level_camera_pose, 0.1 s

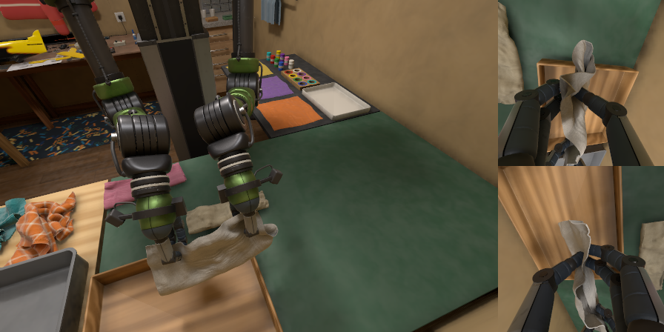R -159 429 196, 6 98 -20, -18 21 96, 0, tips 0 -1 144, 12 17 144, -12 11 149. L -18 428 241, 7 98 -20, 36 -21 -91, 0, tips 0 -3 143, 12 -18 144, -12 -12 148. Base. Camera 600, -3 70 72, 100 4 0
R460607299506598480482521596000t500500500i500500500m500500500 L495607310507598480536479409000t500500500i500500500m500500500 B500500500

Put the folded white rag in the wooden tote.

R458609289507597478483523596000t500524484i500488495m500472486 L493609300507597478535477409000t500480486i500507498m500528487
